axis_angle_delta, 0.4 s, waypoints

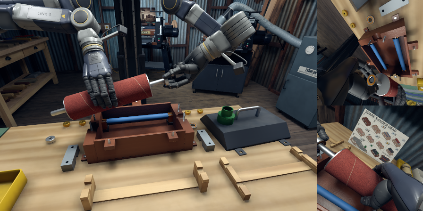R 452 -80 172, 1 18 -98, 100 7 2, 66, tips 15 9 125, 20 90 126, 4 90 126, -13 90 122, -28 99 105. L 448 92 215, 3 -97 -22, 58 -16 80, 26, tips 19 -25 124, 23 -66 125, 6 -65 125, -10 -43 56, -22 -42 51. Base. Camera 936 -27 397, -86 16 -48, 19 98 0

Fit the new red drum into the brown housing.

right position: -0.1 0.1 0.4; rotation: -0.08 -0.28 0.96 0.3; gripper: 5.0; thumb: 0.3 5.0 -1.6; index: 0.0 -2.2 0.0; middle: 0.0 -2.0 -0.3; ring: 0.1 -0.9 0.0; little: 0.0 0.0 0.0
left position: 0.0 -0.3 0.0; rotation: 0.04 -0.98 -0.22 32.0; gripper: 1.1; thumb: -0.1 -3.1 -1.1; index: -0.2 1.6 -0.5; middle: 0.0 1.2 -0.5; ring: 0.0 0.0 0.0; little: 0.0 0.0 0.0
